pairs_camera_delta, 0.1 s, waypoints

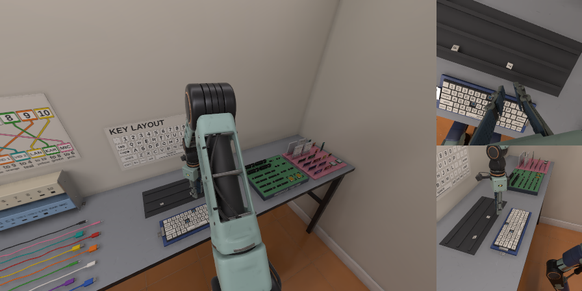R -105 229 825, 0 84 55, 50 -48 72, 25. Camera 716, 0 -83 -56

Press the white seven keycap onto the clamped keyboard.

position x=-22 y=-10 z=+22 rotation rx=+0.6 ry=+17.8 rz=+11.4
